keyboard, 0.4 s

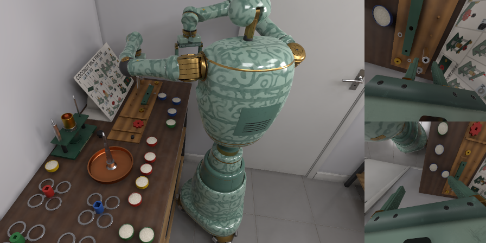R 55 578 1137, 1 100 0, -96 1 -27, 110. L -244 759 1281, 1 100 0, -100 1 2, 34. Base. Camera 892, 3 67 74, 100 -4 0

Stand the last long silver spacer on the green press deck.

L> f31
